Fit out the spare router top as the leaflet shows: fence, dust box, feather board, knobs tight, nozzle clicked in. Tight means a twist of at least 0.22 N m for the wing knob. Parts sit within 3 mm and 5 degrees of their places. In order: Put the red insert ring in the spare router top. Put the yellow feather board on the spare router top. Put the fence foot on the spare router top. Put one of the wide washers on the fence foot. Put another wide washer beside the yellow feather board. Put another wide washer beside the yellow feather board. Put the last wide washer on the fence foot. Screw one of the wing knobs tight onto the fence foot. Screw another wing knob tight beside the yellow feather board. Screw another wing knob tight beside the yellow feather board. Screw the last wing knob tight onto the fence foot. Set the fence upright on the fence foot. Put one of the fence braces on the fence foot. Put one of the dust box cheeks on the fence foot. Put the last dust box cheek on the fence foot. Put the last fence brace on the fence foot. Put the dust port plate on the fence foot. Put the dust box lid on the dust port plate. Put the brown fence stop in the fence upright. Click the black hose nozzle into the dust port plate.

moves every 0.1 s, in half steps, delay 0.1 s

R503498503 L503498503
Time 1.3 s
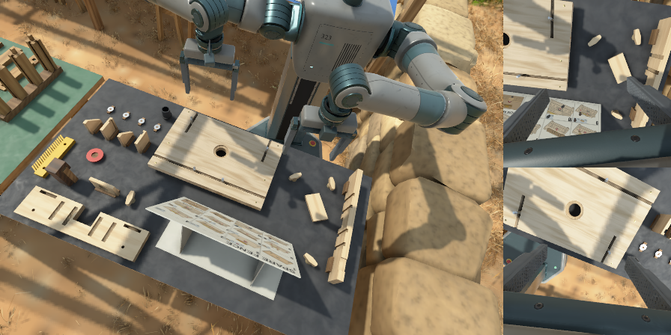C560 R489667402500600500400500510128e437619465 L563664349500600500600500490128e644616361

B501497499
B503491496
B506481492
B509472488
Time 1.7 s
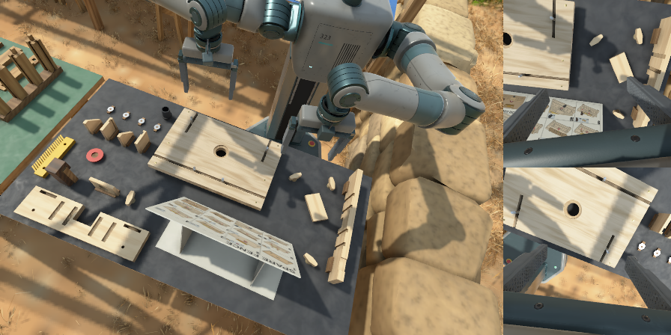C560 R487666402500600500401500510128e435619466 L560663349500600500599500489128e642616360

B512463484
B514455481
B516448478
R499498503 B517444476
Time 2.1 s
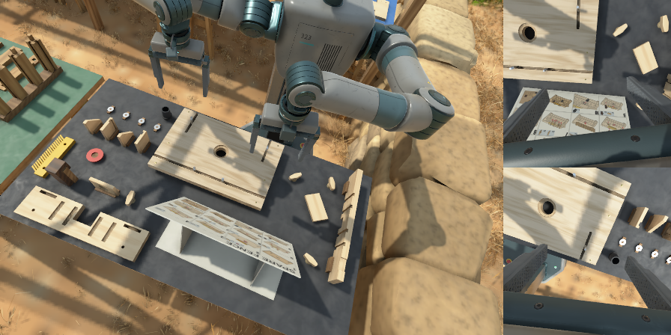C560 R464667404500600500401500515128e418619470 L535664348500600500599500484128e621616355

B518440474
B519437472
B519436472
B519437473
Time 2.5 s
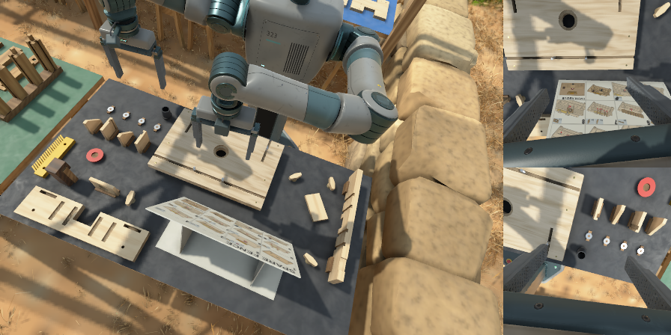C560 R431667411500600500403500523128e391619480 L497664349500600500597500476128e584616349

B519439474
B518442475
B516447477
B514454479
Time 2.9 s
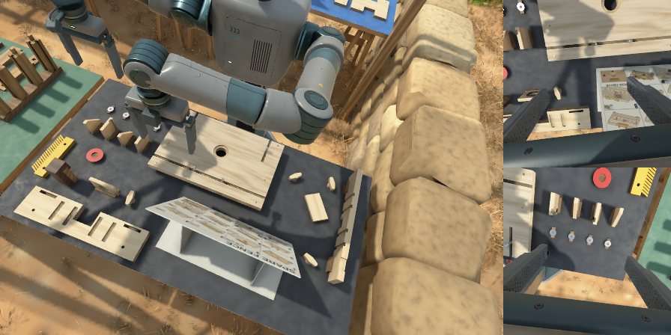C560 R399667419500600500405500531128e364619491 L460664352500600500595500469128e546616346

B512461482
B510469486
B507478491
L504498500 B504487495
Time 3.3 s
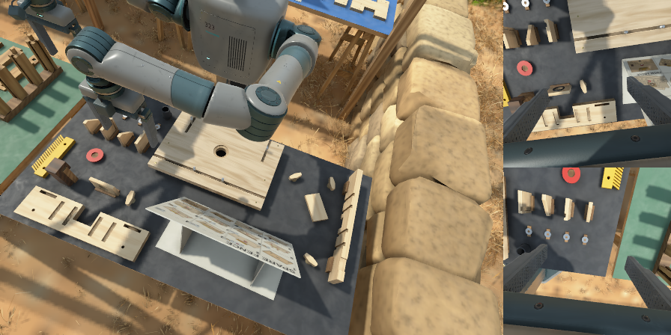C560 R379667426500600500406501535128e347618500 L437664356500600500593499464128e521616345

hold
hold
hold
hold
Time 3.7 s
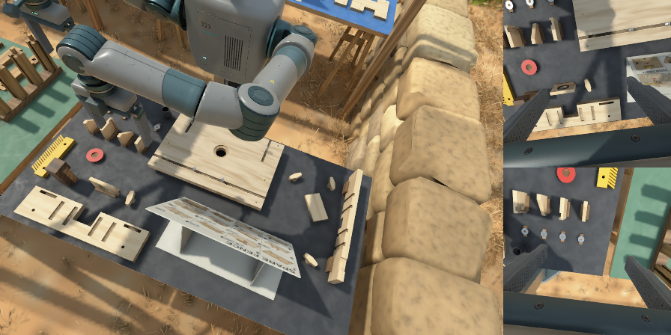C560 R378666427500600500407500536128e344618502 L435663356500600500593500464128e517616345

hold
hold
hold
hold
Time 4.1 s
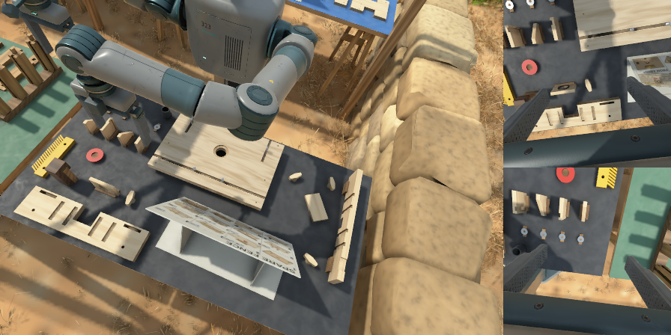C560 R377667427500600500407500536128e344619502 L434664357500600500593500464128e516616346

R506506493500500500460 L517502499500490500500e513488499
R505520482500500500460e495508480 L531508497500478500500e531478495
R507546464500500500468 L560518492500454500500e561480483
R513568443 L590526485500430500500
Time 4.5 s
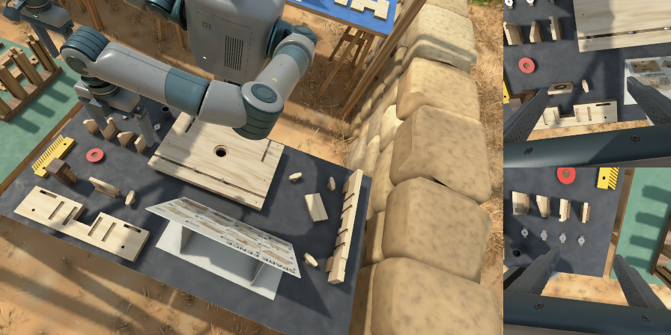C560 R377669425500600500407500536088e344619501 L437665356500600500595500470128e518615345

R516594420 L622536479501406502500
R520610405 L647544474501388502500
R521622398e501482392 L657548474501378502500
R522628395 L662550474502374499500
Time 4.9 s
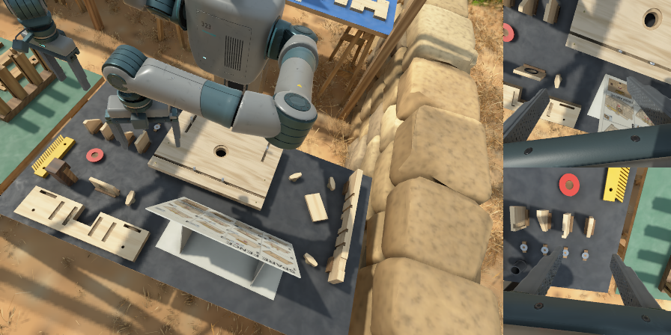C560 R379683412500600501407500536078e343617491 L455671352499600499598501521128e536614340

R520628394 L663550476502372499500
R520630394 L665550475502372499500e663512500
R519630392e520518361 L666550474502372499500e665512510
R520628394496500502500e522530362 L666550472502372499500
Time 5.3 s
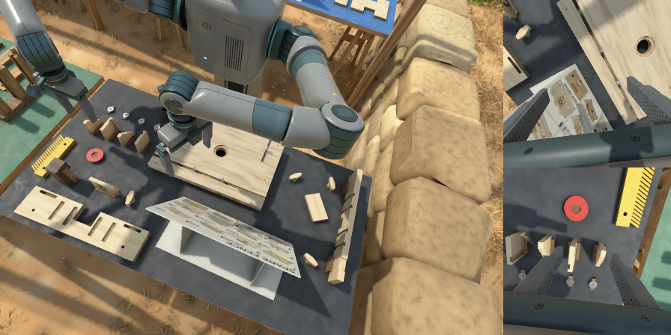C560 R382704395500600501407500536078e343616471 L480679348499600499561501579128e562616337

R518622406e518556382 L664552473502372499500e661536525
R516610424e516564405 L664552473502372499500e658546533
R511578453 L665552475502372499500e657548544
R506542475 L665550475502372499500e651542556
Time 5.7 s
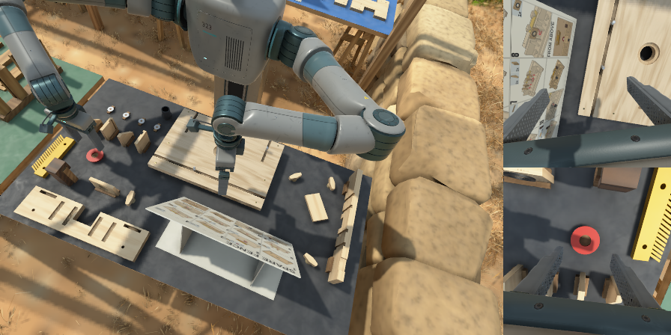C560 R384723381500600501407499536078e346622451 L506687342499600500495500600128e588620340

L664550478501372497500
L663550476499372498500
L662550474499372498500
L659550473499374498500
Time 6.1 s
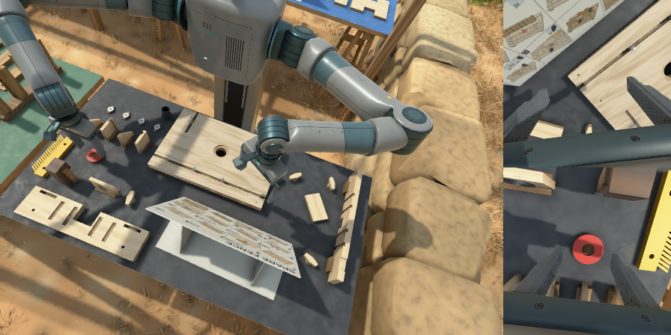C560 R385727379500600500407500536078e347626448 L532696338500600500431500573128e613627350

L649548475501382497500
L634542480501396497500e591532579
L603532485499420498500
L570520490499444498500
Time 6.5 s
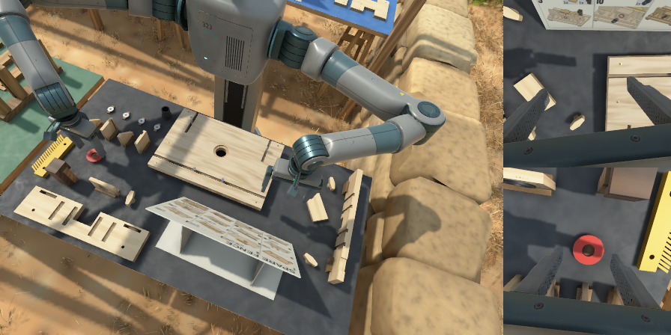C560 R385727379500600500407500536078e347626448 L555703333500600500402500517128e632634363

L540510495499468498500
hold
hold
hold
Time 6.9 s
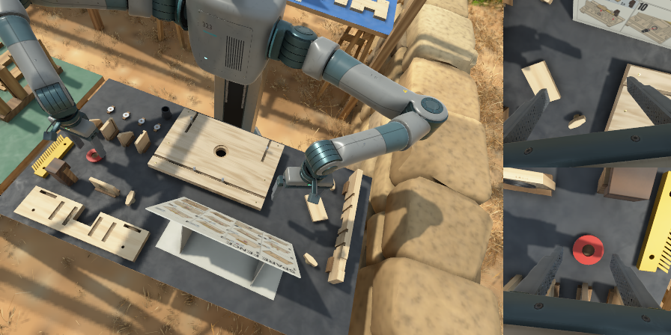C560 R385727379500600500407500536078e347626448 L562705332500600500400500498128e638636369

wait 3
R500498504 L499498503
L500496504
hold
hold
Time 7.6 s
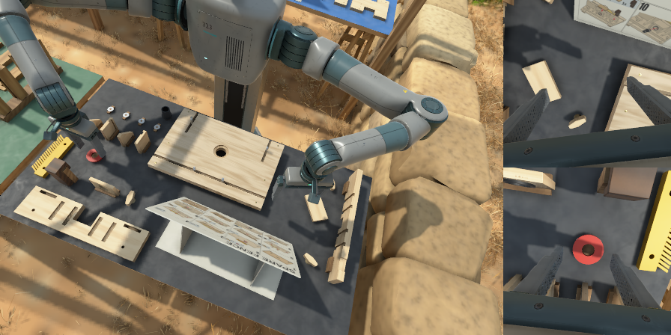C560 R385727379500600500407500536078e347626448 L562705332500600500400500498128e638636369

L499498503
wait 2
R498518501
R497536499e497532493
R496542500e498540490
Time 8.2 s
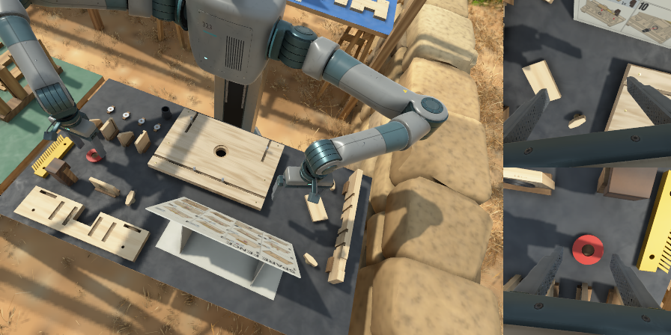C560 R384728379500600500407500536078e347626448 L562705332500600500400500498128e638636369

R498534501e496540495
R499524503
R501516502
hold
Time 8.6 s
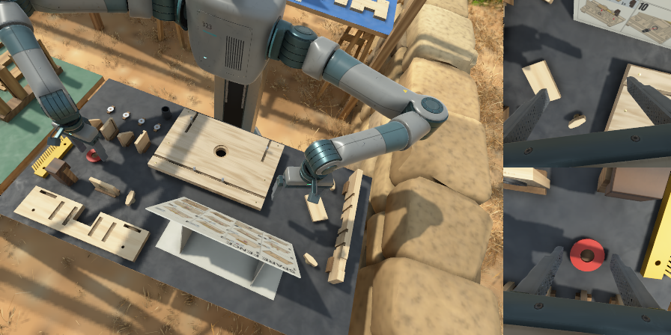C560 R384733379500600500407500536078e346632447 L562705332500600500400500498128e638636369

hold
hold
R499500503
R499500503500500500460
R499500503500500500460
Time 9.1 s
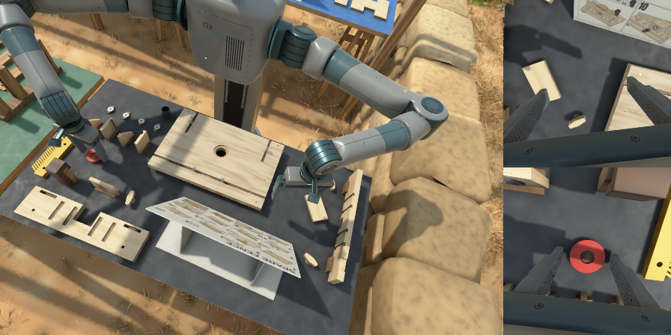C560 R384734379500600500407500536078e346633447 L562705332500600500400500498128e638636369

R501498502500500500460
R501498502500500500490
R501498502500500500490
R501498502500500500490
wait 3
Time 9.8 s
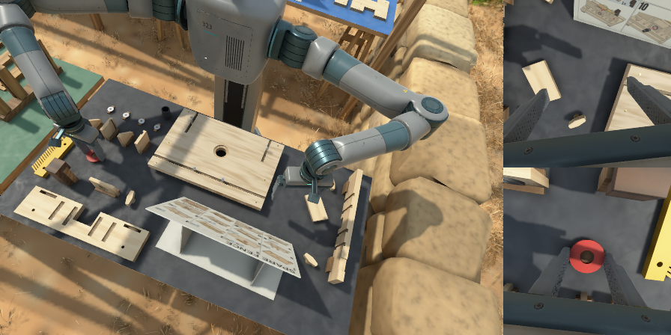C560 R384735379500600500407500536056e346633447 L562705332500600500400500498128e638636369

hold
R499488503
R499476503
R501452502
R501430502
R507410501
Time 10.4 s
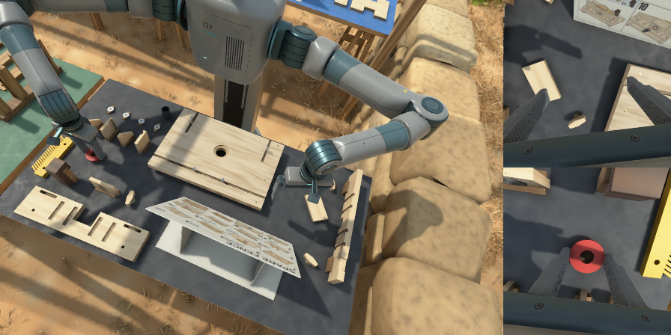C560 R384732379500600500407500536056e346632448 L562705332500600500400500498128e638636369

R517402503
R545412506e513454490
R578434508e521454468
R617462510
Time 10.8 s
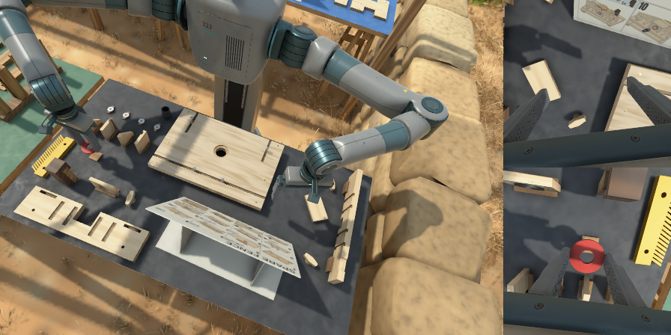C560 R385719379500600500407500536056e346625450 L562705332500600500400500498128e638636369

R645484513
R662498513
R671502514e565482387
R674506515e578482378
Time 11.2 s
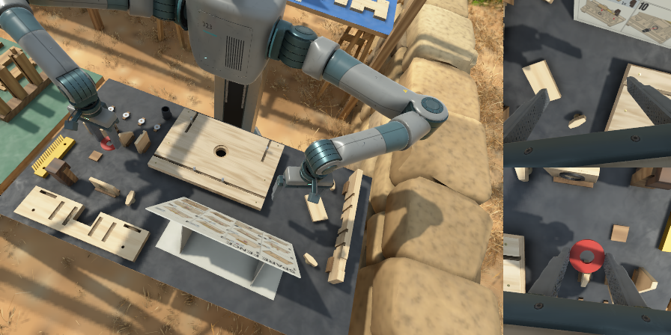C560 R407713380499600500407499536056e352620439 L562705332500600500400500498128e638636369

R675506516e592482374
R675506516e602490372
R675506516e615494372
R674506515e626496376
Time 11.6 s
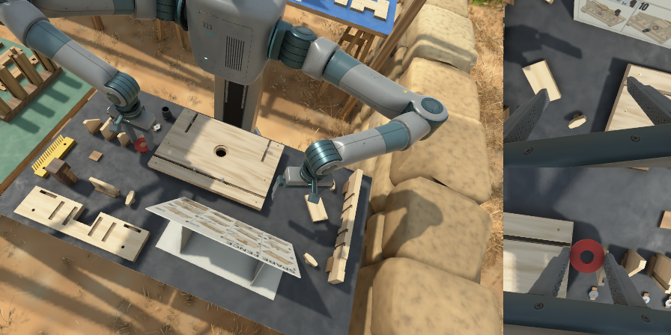C560 R435714381499600500407499536056e365617419 L562705332500600500400500498128e638636369

R675506516e635502383
R675506516e646504391
R675506516e654506400
R675506516e661508410
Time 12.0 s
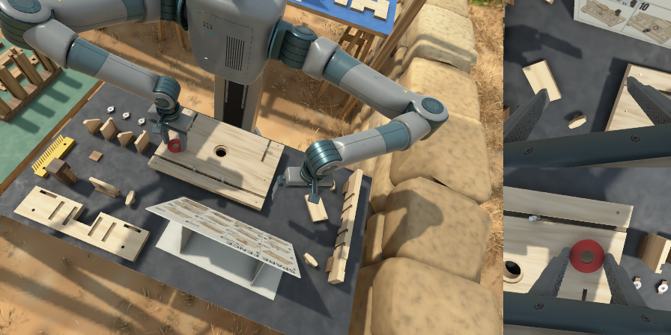C560 R462715383499600500407499536056e386616399 L562705332500600500400500498128e638636369

R672508515e663512423
R654516515
R629522513
R584518510
